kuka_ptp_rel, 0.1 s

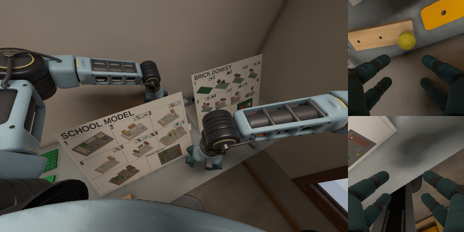R joints 100 31 -105 136 -91 77 14, 276 -61 133, 0 0 -100, 0 -100 0, 45, tips 18 -30 131, 19 31 131, -19 30 131, -19 -31 131. L joints 101 39 -115 97 -102 66 164, 553 179 110, 30 6 -95, -20 98 0, 42, tips 19 29 131, 19 -29 131, -19 -29 131, -19 30 131. Torso joints 656. Base. Camera 126 13 587, 58 10 -80, 17 -98 0

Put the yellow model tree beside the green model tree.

R: GRIP(44.5)
L: PTP_REL {A1 -1.34, A2 -0.28, A3 -0.53, A4 -0.44, A5 -1.48, A6 -1.27, A7 0.50}
L: GRIP(42.5)
